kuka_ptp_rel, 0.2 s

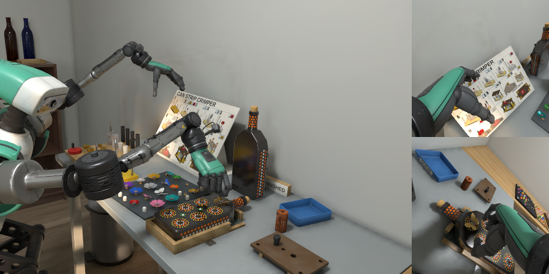R joints 124 33 -90 74 61 -107 98, 690 -247 79, 0 0 -100, 43 -90 0, 30, tips 16 16 107, 16 78 107, 6 43 74, -10 41 66, -21 39 60. L joints 140 55 -80 80 91 -75 35, 666 265 296, 20 -31 -93, -98 -4 -19, 96, tips 15 12 123, 21 -106 124, 4 -106 125, -13 -107 122, -28 -104 102. Torso joints 76. Base. Camera 354 -1146 555, 31 90 -30, 95 -31 4

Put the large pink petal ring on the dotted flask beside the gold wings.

R: PTP_REL {A1 2.48, A2 4.35, A3 -1.20, A4 12.34, A5 2.88, A6 -0.48, A7 2.23}
R: GRIP(29.7)
L: PTP_REL {A1 -0.01, A2 -0.08, A3 -0.01, A4 -0.17, A5 0.02, A6 0.01, A7 -0.09}
